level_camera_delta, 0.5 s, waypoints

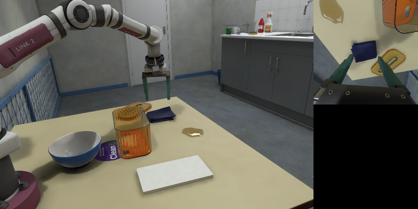R -15 278 834, 0 98 21, -100 -1 6, 76. Camera 1134, -2 35 94, 100 7 0

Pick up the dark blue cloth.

R508537531505495499500
